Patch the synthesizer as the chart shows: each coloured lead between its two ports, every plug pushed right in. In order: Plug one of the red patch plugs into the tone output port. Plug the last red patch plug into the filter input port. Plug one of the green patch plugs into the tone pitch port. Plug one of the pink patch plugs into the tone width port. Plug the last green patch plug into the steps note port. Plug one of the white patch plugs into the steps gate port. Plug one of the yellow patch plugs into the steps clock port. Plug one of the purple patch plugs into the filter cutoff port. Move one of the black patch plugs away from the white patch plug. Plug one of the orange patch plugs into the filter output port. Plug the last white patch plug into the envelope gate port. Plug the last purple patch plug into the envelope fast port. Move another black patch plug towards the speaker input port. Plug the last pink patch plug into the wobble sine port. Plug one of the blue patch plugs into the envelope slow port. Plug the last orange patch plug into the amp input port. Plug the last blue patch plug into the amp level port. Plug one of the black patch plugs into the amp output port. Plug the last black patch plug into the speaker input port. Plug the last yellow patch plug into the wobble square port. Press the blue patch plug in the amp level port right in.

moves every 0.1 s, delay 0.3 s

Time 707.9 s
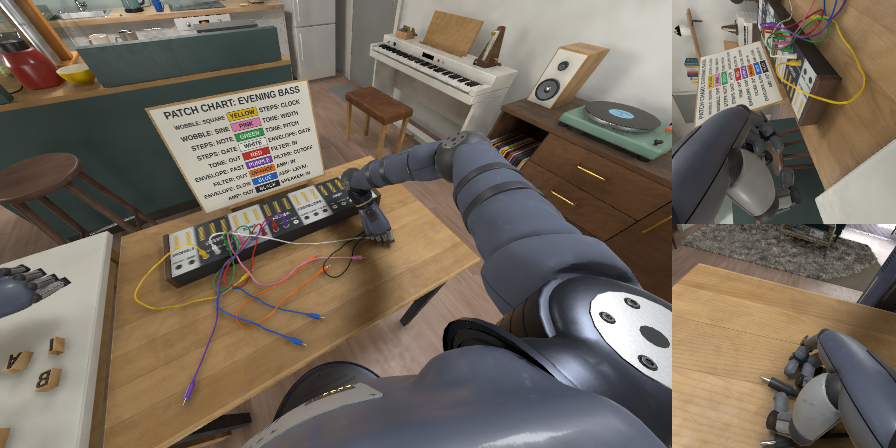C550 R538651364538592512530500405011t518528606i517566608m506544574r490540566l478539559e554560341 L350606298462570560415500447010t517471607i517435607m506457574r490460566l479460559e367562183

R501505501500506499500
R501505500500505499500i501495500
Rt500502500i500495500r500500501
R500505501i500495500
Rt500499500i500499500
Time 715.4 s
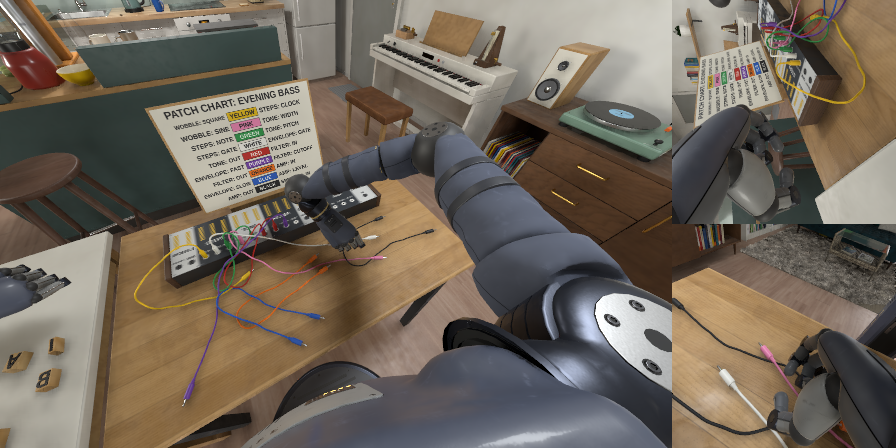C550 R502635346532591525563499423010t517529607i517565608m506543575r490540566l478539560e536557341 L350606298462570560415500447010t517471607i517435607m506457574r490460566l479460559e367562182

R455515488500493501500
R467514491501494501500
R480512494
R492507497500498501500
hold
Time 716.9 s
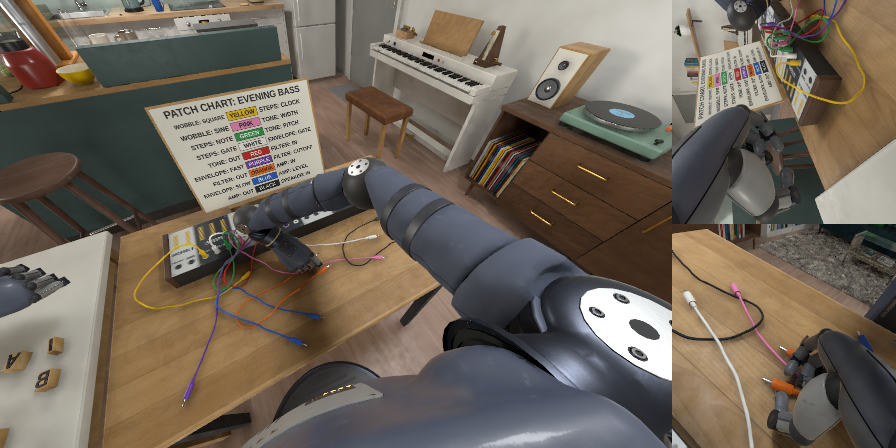C550 R478649339529591529572500431009t517530607i518564608m506543575r490540566l478539560e510569332 L350606298462570560415500447010t517471607i517435607m506457574r490460566l479460559e367562182

Rt500501500i500495500
Ri500495500
R500503500i500499500
Rt500506497i501493496m500500498r500500498l501500499
Rt501513493i503487492m500500497r500500497l501500497
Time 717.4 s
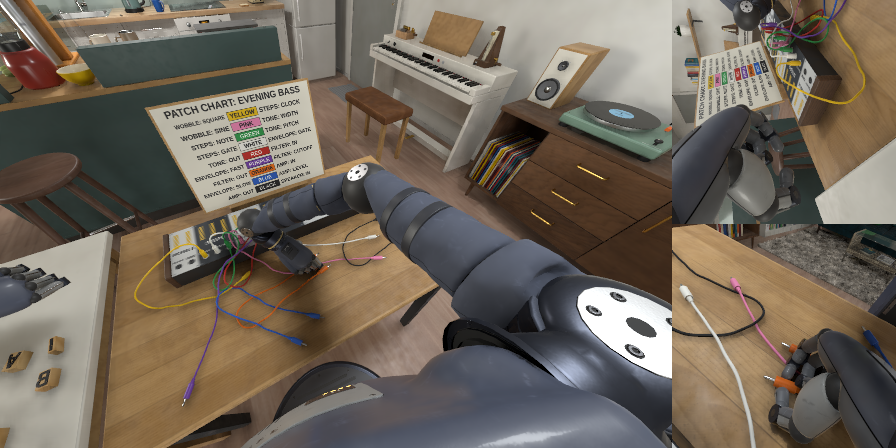C550 R478651340529591529572499430002t518534606i518558608m506543575r490540566l478539560e510570331 L350606298462570560415500447010t517471607i517435607m506457574r490460566l479460559e367562183

R500500500t502517490i504482489m500500497r500500497
R500495500m500500497r500500497l501500497
R500487501t502517491m500500497r500500497l501501497
R500480501t501513493i503487492m500500497r500500497
R500480500t501509496i502491495m500500497r500500497l500500498
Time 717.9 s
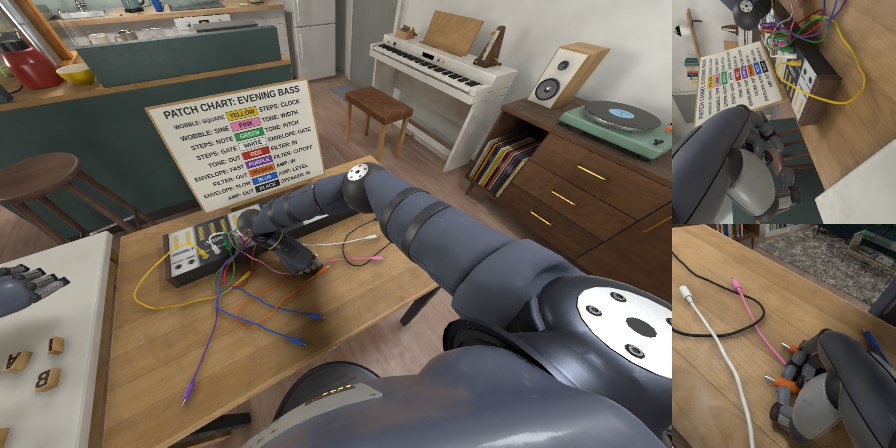C550 R478650339529591529572499430000t518536606i519556607m507543571r490540563l479539557e510570331 L350606298462570560415500447010t517471607i517435607m506457574r490460566l479460559e367562182

R500484499t501507496i502492496m500500497r500500497l500500498
R500491500m500500497l500500498
Rm500500497r500501498l500501498
hold
Rm500501498r500501499l500501499
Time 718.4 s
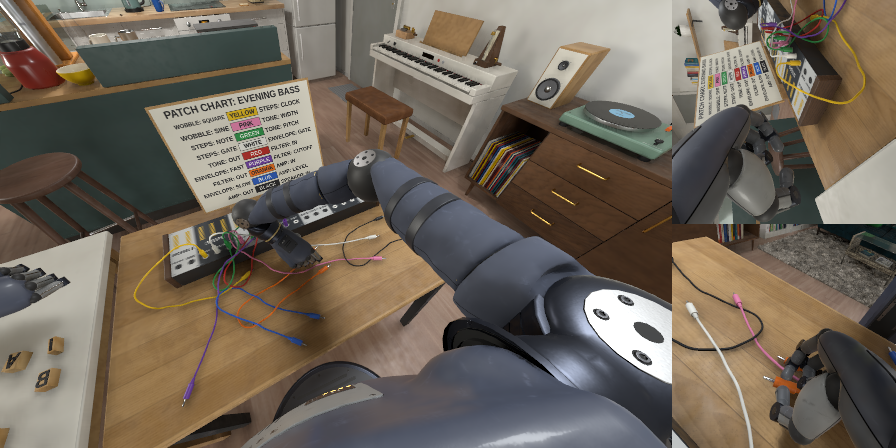C550 R478641339529591529572500430000t518535606i520556608m507543566r490540559l479540553e512564334 L350606298462570560415500447010t517471607i517435607m506457574r490460566l479460559e367562183

R500499500
R500494501497503503500m500501499r499501499l500501499
R500489502494507507500
R500483504490511512500
R500479506486515517500r500502499
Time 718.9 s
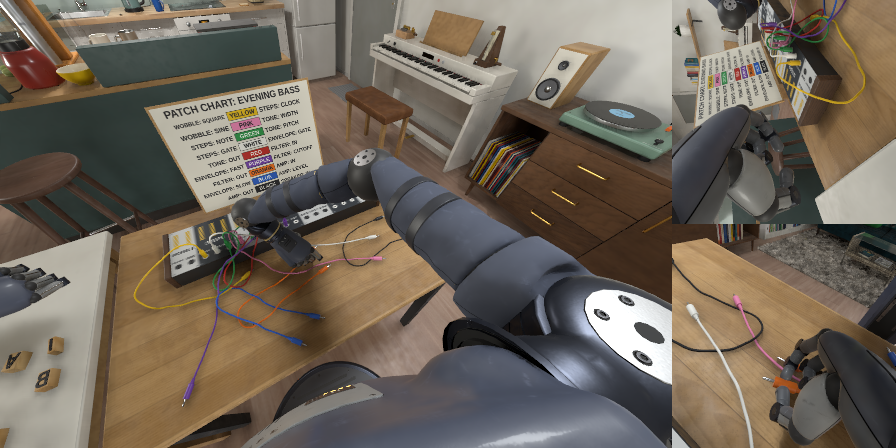C550 R478640340528592527570500429000t518535606i520556608m507544563r490541557l478541552e513564334 L350606298462570560415500447010t517471607i517435607m506457574r490460566l479460559e367562183

R499479509485517520500t501509496i501491495
R499482510487517521500t501511495i501489494
R498484512488517522500t502513493i501488492
R498486513489518523500t502515491i500486491
R497488514491518524500t503517490i501485490
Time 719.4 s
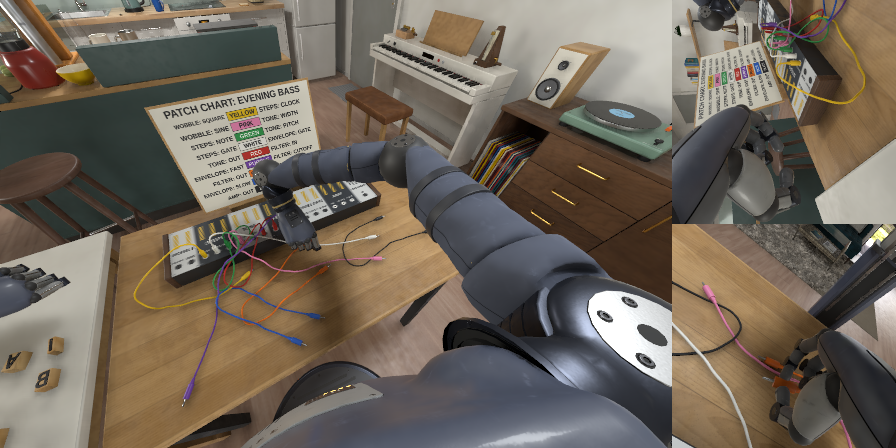C550 R476630342500600500548500412000t518535606i521556608m507545563r490543556l478542551e531561340 L350606298462570560415500447010t517471607i517435607m506457574r490460566l479460559e367562182

R497490515493517524500t503518489i503484489
R496492516495517524500
R495495516496517525500
R494497516498517526500
R493500515499518526500
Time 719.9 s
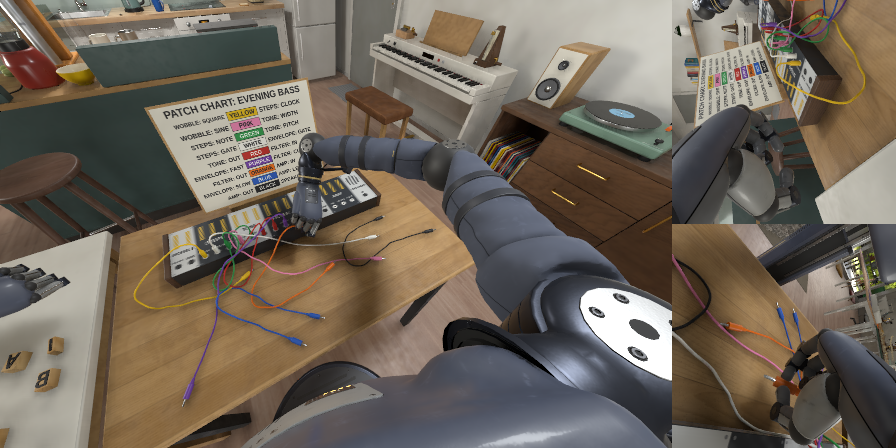C550 R472624350455589493516500401000t518536606i519556608m507545563r490543556l478542551e553566340 L350606298462570560415500447010t517471607i517435607m506457574r490460566l479460559e367562182

R492502515501518525500
R491505514503517525500
R490509514504516523500
R489512514505514520500
R489513512504510514500
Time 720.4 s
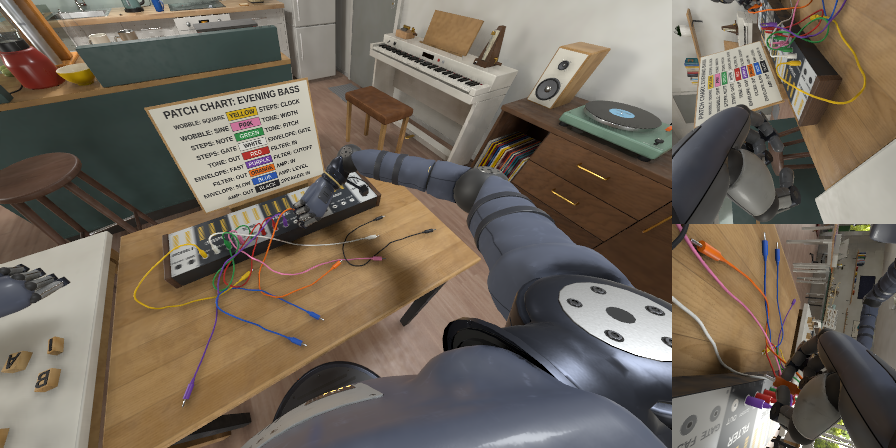C550 R467623359420558514483500402000t518536606i519556608m507545563r490543556l478542551e570578333 L350606298462570560415500447010t517471607i517435607m506457574r490460566l479460559e367562182

R490512508502505508500
R494507504501502503500t502516491i503485491
Rt501511494i502489494m500501499r500500499
Rt501507496i501492496
hold
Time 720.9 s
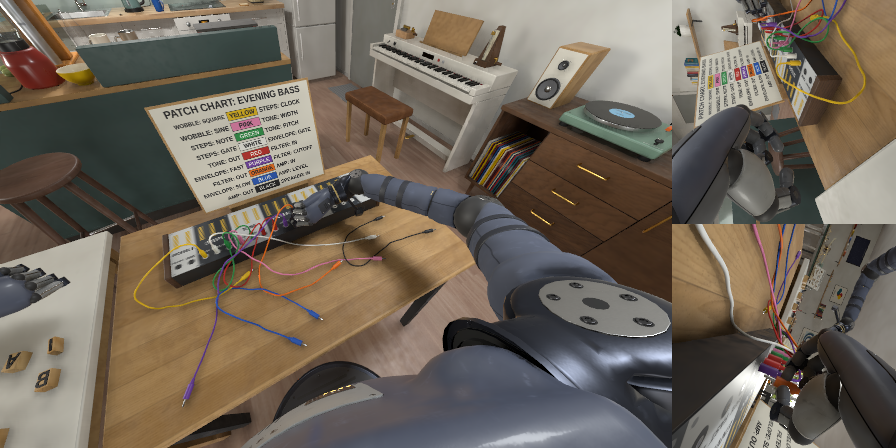C550 R462628366413538530467500406000t518536606i519556608m507545563r490543556l478542551e570589328 L350606298462570560415500447010t517471607i517435607m506457574r490460566l479460559e367562182

hold
Rt502508496
hold
R499500500
R498500500500500501500
